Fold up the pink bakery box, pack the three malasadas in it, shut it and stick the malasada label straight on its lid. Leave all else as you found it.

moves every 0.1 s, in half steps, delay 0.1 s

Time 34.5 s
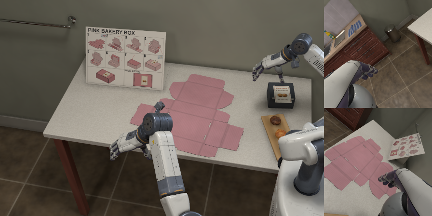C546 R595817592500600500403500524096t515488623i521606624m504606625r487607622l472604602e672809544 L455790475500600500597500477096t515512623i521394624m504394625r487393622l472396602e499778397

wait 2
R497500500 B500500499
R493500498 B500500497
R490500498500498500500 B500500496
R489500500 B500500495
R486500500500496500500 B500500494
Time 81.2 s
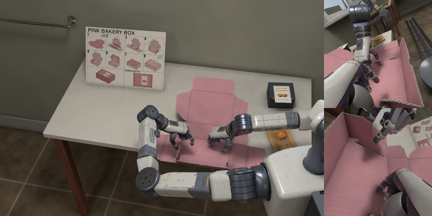C546 R538880552501600500414501551029t515516624i515577626m506544574r490540566l479539559e642827540 L500864545523596486404520482032t515485624i515420625m506456575r490460566l478461559e468829471

L482506504
Ri501514499
L497504503500500500500
L497504503
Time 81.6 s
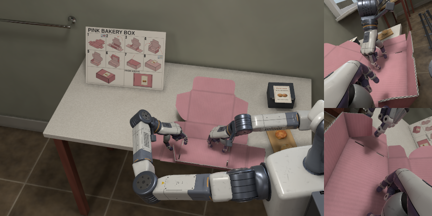C546 R538880552501600500414501551030t515516624i515578626m506544574r490540566l479539559e642827540 L495865545524597491406521472033t515487624i515420625m506456575r490460566l478461559e467828467

L492496500504502499500
L472460483523518497500
Ri500513501 L448426470544532496500
L445438489554530492500
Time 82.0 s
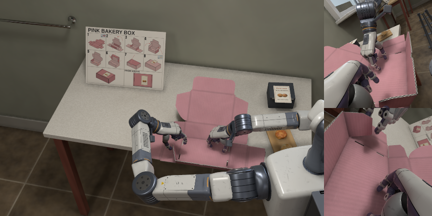C546 R538880552501600499414501551030t515516624i515578624m506544574r490540566l479539559e642827540 L493862544524597496405523478033t515487624i515420625m506456575r490460566l478461559e466826465

L454474528555518485500
L469506580551508478500e521536547
L479518616548502475500e537550587
L493532622543496475500e547552591
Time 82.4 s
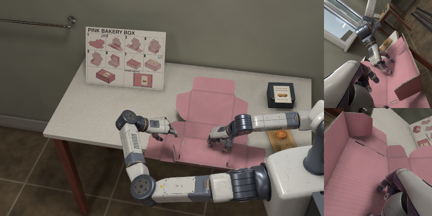C546 R539880552501600500414501551030t515516624i515578625m506544574r490540566l479539559e642827540 L484853549535589529406535504033t515487624i515420625m506456575r490460566l478461559e466826464

Ri500513501 L503546612539488474500e548548578
L507562599530480476500
L507572591521478482500
L510578579511484492500
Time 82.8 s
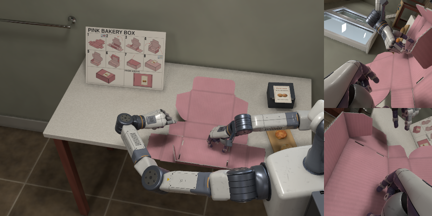C546 R538880552501600500414501551030t515516624i515578626m506544574r490540566l479539559e642827540 L484860573546570555414550509034t515487624i515420625m506456575r490460566l478461559e475836481

L517572567504492499500
L529548539
L539524512499500501500
L531500489497502503500
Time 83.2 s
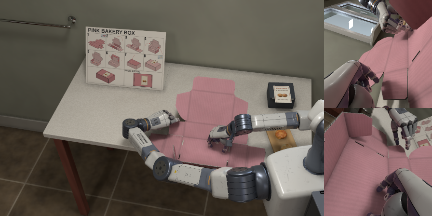C546 R538880552501600500414501550029t515516624i515577626m506544574r490540566l479539559e642827540 L489872586545565562415553506034t515487624i515420625m506456575r490460566l478461559e485839493

L520482475497506506500
L516466465494508508500t501498500
L520460458494510511500t502495500e463490444
L533464457493510513500t503493500
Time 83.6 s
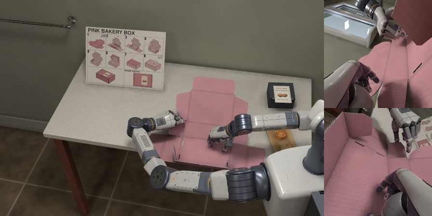C546 R538880552501600500414501551029t515516624i515577626m506544574r490540566l479539559e642827540 L494869581544568559413549508039t513492624i515420625m506456575r490460566l478461559e481842484

Ri501515499 L543472461493510515500t503494500
L553482471493510515500
L558490477494510514500t502497501
L564502485494508514500
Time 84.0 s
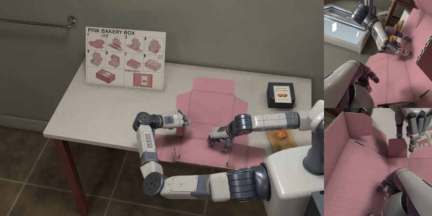C546 R538880552501600500414501551030t515516624i515578625m506544574r490540566l479539559e642827540 L503862572539575553409539512033t515486624i515420625m506456575r490460566l478461559e475840475

L561514494493508515500
Ri500513501 L558524505493508515500t501498500
L551528512494508514500
L531520512
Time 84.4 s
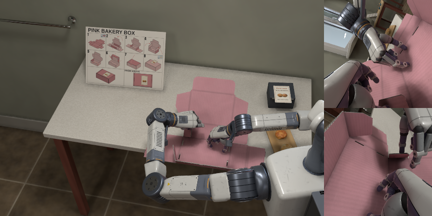C546 R539880552501600500414501551030t515516624i515578625m506544574r490540566l479539559e642827540 L516864569533582547406529516033t516486625i515420625m506456575r490460566l478461559e475840475

L506508506t500499499
Ri500513501 L476494498502498493500e490490490
L453484495503494489500t499500499
L436482498504492485500
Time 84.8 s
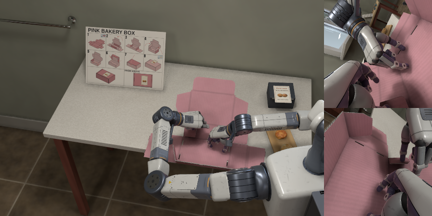C546 R539880552501600499414501551030t515516624i515578625m506544574r490540566l479539559e642827540 L519865570532583546405527517032t516485624i515420625m506456575r490460566l478461559e476840476

L429488505506492480500t499501500
L428498517506492480500t500502500
L435508522506492483500
L459510518504494490500
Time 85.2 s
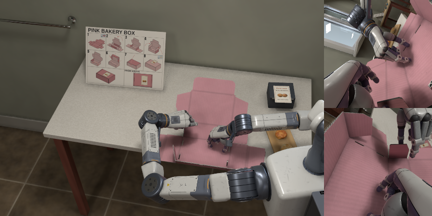C546 R538880552501600500414501551030t515516624i515578626m506544574r490540566l479539559e642827540 L506862571539576551408538513032t515486624i515420625m506456575r490460566l478461559e474839474

hold
L496504504
hold
hold
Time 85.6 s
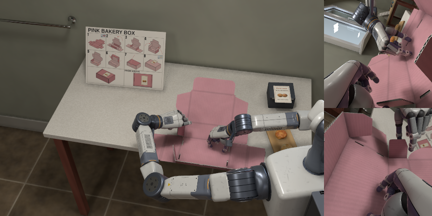C546 R538880552501600500414501551030t515516624i515578626m506544574r490540566l479539559e642827540 L501862572541574554410541512033t515487624i515420625m506456575r490460566l478461559e475840475

hold
hold
L497506506
hold
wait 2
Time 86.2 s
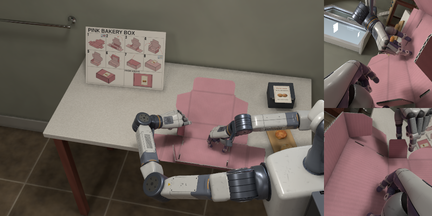C546 R538880552501600500414501551030t515516624i515578626m506544574r490540566l479539559e642827540 L501863573541574554410541512033t515487624i515420625m506456575r490460566l478461559e475840475

Ri500514499 L469464488483498508500
L444432474470494515500
L424436462470490512500
L421476454475486502500e471456467
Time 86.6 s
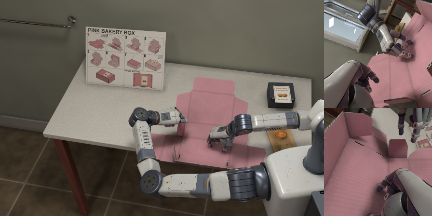C546 R538880552501600499414501550030t515516624i515578625m506544574r490540566l479539559e642827540 L495855570535581547407537506033t515487624i515420625m506456575r490460566l478461559e472834475

Ri500513501 L407504445479476490500
L398526438480466480500
L398542438483460477500
Ri500513501 L405550442486462477500
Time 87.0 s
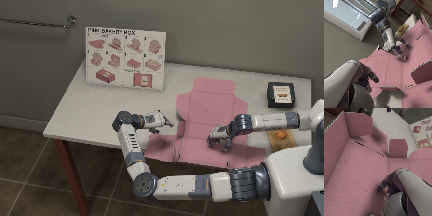C546 R538880552501600499414501550030t515516624i515578625m506544574r490540566l479539559e642827540 L477854558533586539410541485033t515487624i515420625m506456575r490460566l478461559e466828464

L424560457492472483500
L447568471496484490500e502510484
Ri500513500 L466586485e510524507
L476598493499498499500
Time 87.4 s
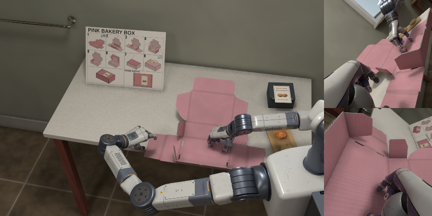C546 R538880552501600500414501551030t515516624i515578626m506544574r490540566l479539559e642827540 L462865547535585540421550464034t515487624i515420625m506456575r490460566l478461559e465828455

L487588498
L496564504
L517536514
L534514523
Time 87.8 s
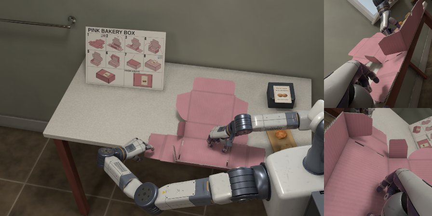C546 R538880552501600500414501550030t515516624i515577625m506544574r490540566l479539559e642827540 L459881546536584541422551463034t515487624i515420625m506456575r490460566l478461559e468835460

L535494522
L524478516
L517448509497504503500t499499501
Ri501513500 L520420503496508507500e476452478
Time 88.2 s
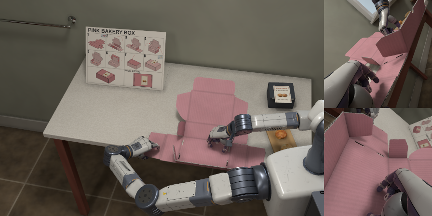C546 R538880552501600500414501550030t515516624i515578625m506544574r490540566l479539559e642827540 L465880549535585540422550463036t516489624i515420625m506456575r490460566l478461559e468836458

L534400498494516514500e472434477
L552398491493524518500t499496500e475434483
L577404484491532523500t499496500e482444490
L595422477491538525500t499496500e487454498
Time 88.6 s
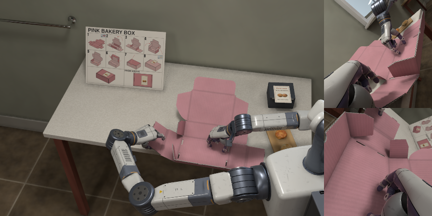C546 R538880552501600500414501551031t515516624i515580625m506544574r490540566l479539559e642827540 L473861548531589533414541470035t515488625i515420625m506456575r490460566l478461559e463824454

Ri501510500 L612444472495542527500
Ri501509501 L621468466498544527500
L622494465503544523500t500497499
Ri501508501 L618516466507542516500
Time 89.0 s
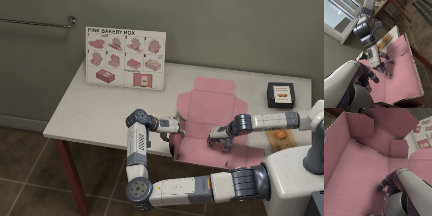C546 R538880552501600500414501551031t515516624i515580625m506544574r490540566l479539559e642827540 L495848541520595523402521495034t514487625i515420625m506456575r490460566l478461559e462817454

L598534472507532507500
Ri501508500 L574540478504522501500
Ri501507500 L540528489500512497500t501496500
L511512500
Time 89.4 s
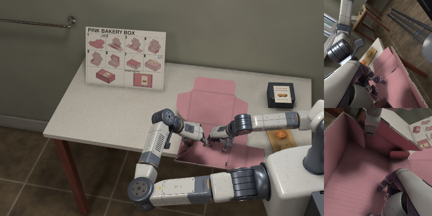C546 R538880552501600500414501551031t515516624i515579626m506544574r490540566l479539559e642827540 L516853535517596523403512519035t514488624i515420625m506456575r490460566l478461559e463821456

Ri501507501 L483494508497496497500t502495500
L456482515496490496500
Ri501506501 L413472528493478493500
L379472539489468489500
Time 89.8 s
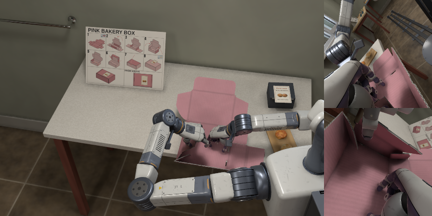C546 R538880552501600500414501551031t515516624i515580625m506544574r490540566l479539559e642827540 L514852535518596522403514518032t514485624i515420625m506456575r490460566l478461559e463821456

Ri501505501 L362490545489460483500e497488500
Ri501505501 L372512541492460480500t501500500
Ri501505501 L419516526496474487500t500502500
L467510512t500503500
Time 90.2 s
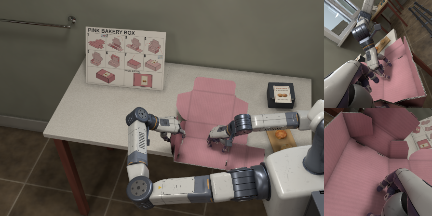C546 R538880552501600500414501551030t515516624i515579626m506544574r490540566l479539559e642827540 L489849543524595520404526492031t515484624i515420625m506456575r490460566l478461559e462819456

hold
Ri501505500
hold
hold
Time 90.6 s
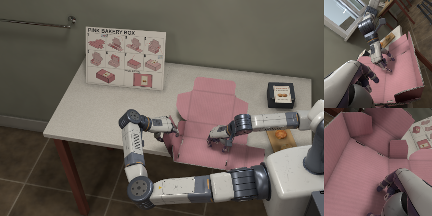C546 R538880552501600500414501551030t515516624i515579626m506544574r490540566l479539559e642827540 L486850544525595521405528488033t515487624i515420625m506456575r490460566l478461559e463820456

R501480496497502494500t500498500i501507500 L469488511t500496500i500504500m500500499
R502438493497506494500i501507501 L449472516t500486499i501513499m500500497r500500498l501500499
R496410493499510499500t500498500i500502500 L474458517496498504500t500494500i500505500m500500499r499500500l501500500
R499414487501510501500i499496500e493452513 L525450512491498514500t500502500i500497500m500500501r500500501
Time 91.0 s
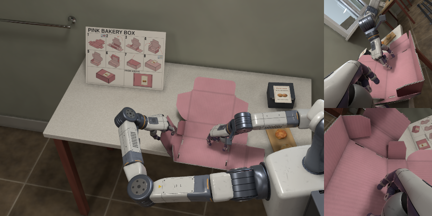C546 R538874551502600499415502552035t515515624i516585626m506544574r490540566l479539559e642825541 L480847546525595521405528488026t515482624i515425625m506456573r490460565l479461559e463820459

R500430483503512503500e497464508 L575450511487498524500l500500501
R503448480503512506500e500476506 L604462513483498528500
R508468465501514510500i500498500e507498502 L614498514481502527500
R515480449501516513500e514510500 L610534516481506524500
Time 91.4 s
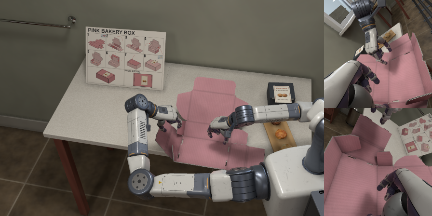C546 R538860548500600500419500559034t515514624i515581626m506544574r490540566l479539559e641818543 L491838548511599513402513484029t515483624i515422625m506456574r490460566l479461560e464819466

R525484428503518517500e521520499 L597562514484508518500
R534484417504518518500 L580574514488510514500
R539488417504518518500 L556586509491506508500
R539492426503516517500 L534596506
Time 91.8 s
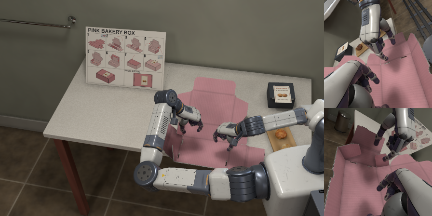C546 R543855534488599503428489569033t515514624i515580626m506544574r490540566l479539559e645821543 L511849550496600501401496489029t515484624i515422625m506456574r490460566l479461560e469825477

R535502438503514511500 L517610503
R529514449503514509500 L510614502501502499500
R525530459504512507500e499526490 L506598500
R523544466504512504500e500530489 L503572503501500499500
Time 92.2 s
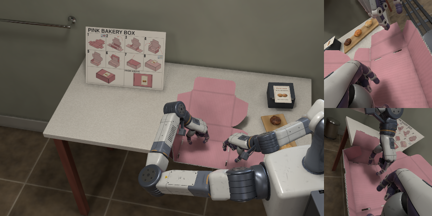C546 R549855521479597508438480576033t515514624i515580626m506544574r490540566l479539559e647827541 L516871551495600499401495491029t515484624i515422625m506456574r490460566l479461560e472833477

R519558476504510504500e502536484 L501548501
R513564482504510501500e502540484 L500532500
R506544492 L497524497
hold
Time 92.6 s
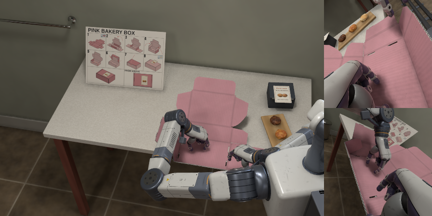C546 R554866516476596513445476580033t515514624i515580626m506544574r490540566l479539559e647835538 L517880552497600500401497490028t515484624i515424625m506456574r490460566l479461560e473836476

hold
Li500497501
Li500496502
hold
hold
